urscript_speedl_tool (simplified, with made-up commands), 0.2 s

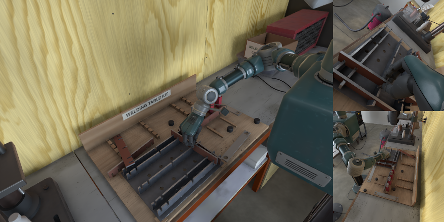R 72 665 608, -2 100 -2, -70 -3 -71, 1, tips 15 38 124, 24 54 125, 5 54 125, -10 42 56, -21 38 54. Base. Camera 749, -4 62 79, 100 6 0

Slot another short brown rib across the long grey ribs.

speedl(in_tool([0.001, -0.001, 0.027, 0.00, 0.00, 0.00]), a=5)
rq_move(255)
set_thumb([0.000, 0.000, 0.000])
set_index([0.000, 0.000, 0.000])
set_middle([0.000, 0.000, 0.000])
set_ring([0.000, 0.000, 0.000])
set_little([0.000, 0.000, 0.000])
set_base([0.000, 0.000, 0.00])
